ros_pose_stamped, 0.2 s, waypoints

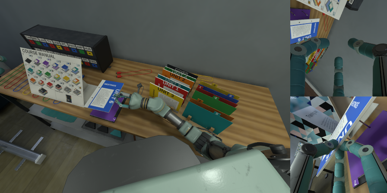R 533 47 120, 49 87 -3, 0 -3 -100, 0, tips 0 -9 146, 5 5 145, -5 6 144. L 513 370 422, 67 -52 -53, 74 50 45, 40, tips 0 28 147, 24 -14 146, -24 -14 146. Base. Head -13 52. Camera 98 -15 653, 60 -14 -79, -23 -97 0
right_pose: {position: {x: 0.5328, y: 0.0470, z: 0.1196}, orientation: {x: -0.695, y: 0.173, z: -0.182, w: 0.674}}
right_gripper: {position: 0.0000}
right_thumb: {thumb_x: 0.0000, thumb_y: -0.0092, thumb_z: 0.1460}
right_index: {index_x: 0.0046, index_y: 0.0055, index_z: 0.1448}
right_middle: {middle_x: -0.0050, middle_y: 0.0055, middle_z: 0.1445}
left_pose: {position: {x: 0.5129, y: 0.3699, z: 0.4222}, orientation: {x: 0.501, y: 0.716, z: -0.024, w: 0.485}}
left_gripper: {position: 0.0400}
left_thumb: {thumb_x: 0.0000, thumb_y: 0.0281, thumb_z: 0.1467}
left_index: {index_x: 0.0242, index_y: -0.0140, index_z: 0.1464}
left_middle: {middle_x: -0.0242, middle_y: -0.0140, middle_z: 0.1464}
base: {forward: 0.0000, left: 0.0000, turn_left: 0.000}
head: {pan: -0.228, tilt: 0.909}

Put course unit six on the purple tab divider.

right_pose: {position: {x: 0.5328, y: 0.0427, z: 0.0934}, orientation: {x: -0.692, y: 0.187, z: -0.184, w: 0.673}}
right_gripper: {position: 0.0379}
right_thumb: {thumb_x: 0.0000, thumb_y: 0.0207, thumb_z: 0.1242}
right_index: {index_x: -0.0256, index_y: -0.0153, index_z: 0.1126}
right_middle: {middle_x: 0.0262, middle_y: -0.0151, middle_z: 0.1121}
left_pose: {position: {x: 0.5129, y: 0.3700, z: 0.4222}, orientation: {x: 0.500, y: 0.716, z: -0.024, w: 0.486}}
left_gripper: {position: 0.0405}
left_index: {index_x: 0.0243, index_y: -0.0143, index_z: 0.1470}
left_middle: {middle_x: -0.0243, middle_y: -0.0143, middle_z: 0.1470}
